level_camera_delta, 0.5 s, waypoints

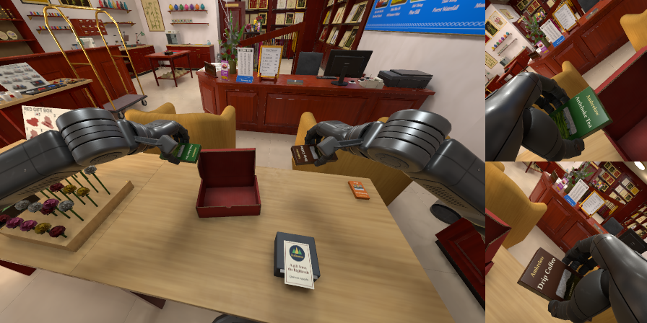R 201 273 369, -6 93 37, -14 -37 92, 52, tips 15 13 125, 21 80 125, 4 80 125, -13 80 121, -28 76 109. L -180 276 381, 8 93 36, -18 37 -91, 52, tips 15 -13 124, 20 -80 125, 4 -80 125, -12 -80 121, -27 -77 109. Base. Head 2 38. Camera 1400, 0 64 77, 100 0 0

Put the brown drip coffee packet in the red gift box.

R504499496500500500486t500521497i500489499m500494499r500497500l500500500 L504497496500500500485t499479497i499510499m501508499r500503500l500500500 B520535543
